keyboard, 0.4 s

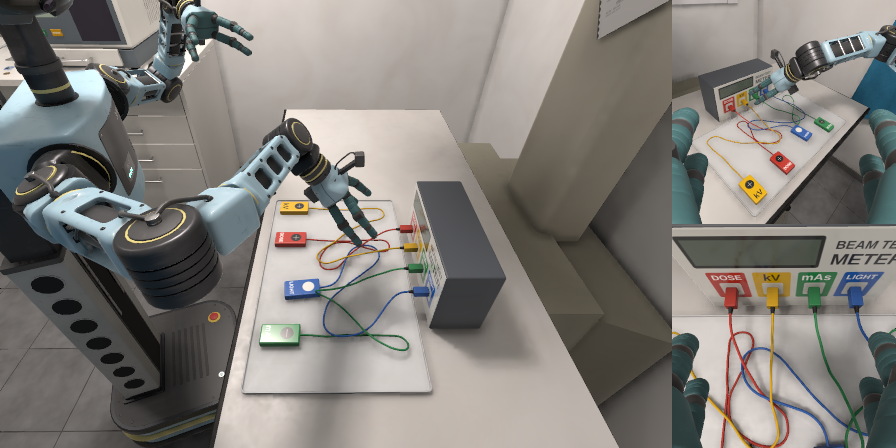R 59 481 555, 64 77 0, 1 0 -100, 112, tips 19 -66 131, 19 66 131, -19 66 131, -19 -66 131. L -259 239 863, 62 29 -73, -73 -10 -67, 112, tips 19 66 131, 19 -66 131, -19 -66 131, -19 66 131. Base. Camera 1457, 1 67 74, 100 -1 0

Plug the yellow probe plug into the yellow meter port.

esc
